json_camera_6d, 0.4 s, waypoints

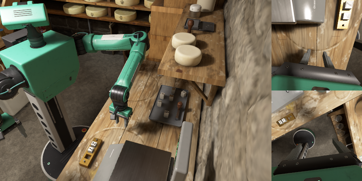R -467 203 703, 0 75 66, -56 55 -62, 110. L -75 174 1025, 0 76 65, -89 -30 35, 44. Base. Camera 908, 0 -75 -66
{"right": {"position": [-0.467, 0.203, 0.703], "rotation": [0.832, 0.366, -0.417, -0.555, 0.550, -0.624], "gripper": 0.110}, "left": {"position": [-0.075, 0.174, 1.025], "rotation": [-0.464, 0.576, -0.673, -0.886, -0.302, 0.352], "gripper": 0.044}, "base": [0.000, 0.000, 0.000]}

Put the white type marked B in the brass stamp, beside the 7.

{"right": {"position": [-0.467, 0.203, 0.704], "rotation": [0.832, 0.366, -0.417, -0.555, 0.548, -0.625], "gripper": 0.110}, "left": {"position": [0.056, 0.108, 1.101], "rotation": [-0.575, 0.537, -0.617, -0.818, -0.377, 0.434], "gripper": 0.044}, "base": [0.000, 0.000, 0.000]}
